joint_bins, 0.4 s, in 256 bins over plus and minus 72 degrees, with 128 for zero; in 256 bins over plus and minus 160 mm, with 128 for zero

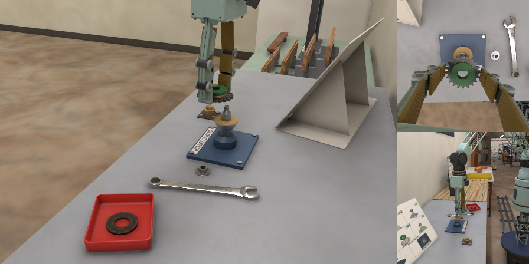R joints -47 51 83 0 47 57, 645 661 157, -1 0 -100, -18 -98 0, 86. Torso joints 229. Camera 874 -124 457, -29 84 -46, 94 33 2

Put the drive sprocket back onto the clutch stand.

130 131 122 128 131 126 110 128
